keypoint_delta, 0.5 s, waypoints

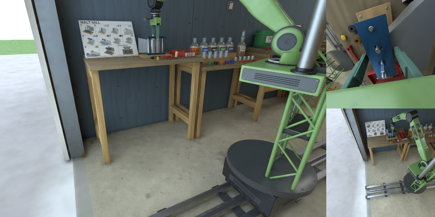R -59 68 1570, 0 100 0, -45 0 89, 70. Base. Camera 1018, 0 40 92, 100 -1 0

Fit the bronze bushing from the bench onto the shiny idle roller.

R500461500 B500500500
